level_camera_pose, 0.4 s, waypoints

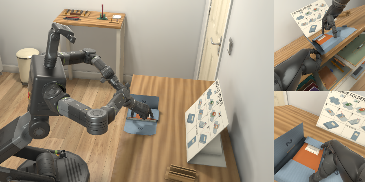R 80 1068 1444, 7 94 34, 100 -4 -8, 72, tips 14 -12 122, 15 105 124, 6 44 75, -10 40 66, -22 39 60. L -32 1101 1604, 10 95 -30, -92 21 34, 0, tips 33 -78 95, 26 -109 121, 5 -40 64, -10 -38 59, -22 -38 55. Base. Camera 1098, 2 53 85, 100 -5 0
R520767611507594534600496492072t500500500i500500500m500500500r500500500l500500500 L492775651510595470408521534000t500500500i500500500m500500500r500500500l500500500 B500500500

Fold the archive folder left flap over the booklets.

R520769611510594533599493491057t505504501i501499500m500500499 L492774650511596473409521535000i505498500r500500501l500500501
